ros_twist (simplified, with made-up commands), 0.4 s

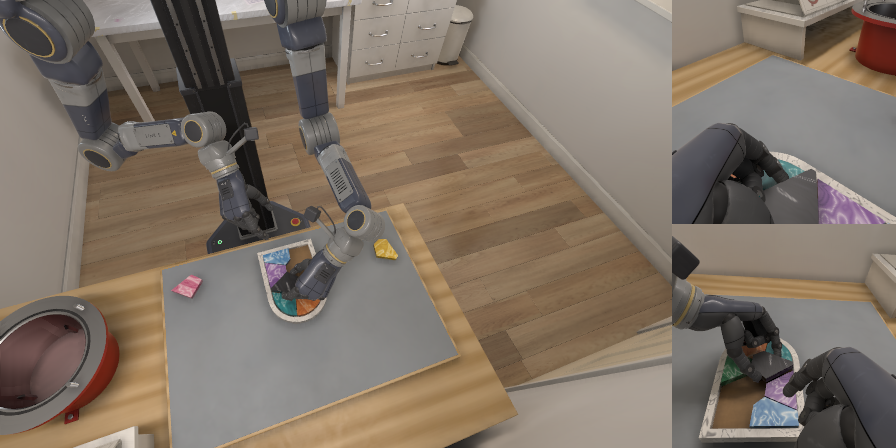R 340 47 123, 17 49 -86, 94 -34 0, 44, tips 15 7 125, 15 87 126, 6 44 74, -10 40 66, -22 39 59. L 478 60 49, -34 -48 -81, -81 59 -1, 29, tips 16 -15 125, 14 -73 126, 6 -45 65, -10 -42 57, -21 -41 52. Base. Camera 770 44 763, -49 21 -85, 33 94 4

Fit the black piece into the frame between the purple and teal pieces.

right_twist: {linear: {x: 0.000, y: 0.000, z: 0.000}, angular: {x: 0.00, y: 0.00, z: 0.00}}
right_gripper: {position: 0.044}
right_thumb: {thumb_x: 0.000, thumb_y: 0.000, thumb_z: 0.000}
right_index: {index_x: 0.000, index_y: 0.000, index_z: 0.000}
right_middle: {middle_x: 0.000, middle_y: 0.000, middle_z: 0.000}
right_ring: {ring_x: 0.000, ring_y: 0.000, ring_z: 0.000}
right_little: {little_x: 0.000, little_y: 0.000, little_z: 0.000}
left_twist: {linear: {x: 0.000, y: 0.000, z: 0.000}, angular: {x: 0.00, y: 0.00, z: 0.00}}
left_gripper: {position: 0.034}
left_thumb: {thumb_x: 0.003, thumb_y: 0.026, thumb_z: 0.002}
left_index: {index_x: -0.002, index_y: -0.026, index_z: 0.003}
left_middle: {middle_x: 0.000, middle_y: 0.000, middle_z: 0.000}
left_ring: {ring_x: 0.000, ring_y: 0.000, ring_z: 0.000}
left_little: {little_x: 0.000, little_y: 0.000, little_z: 0.000}
cmd_vel: {linear: {x: 0.000, y: 0.000}, angular: {z: 0.000}}
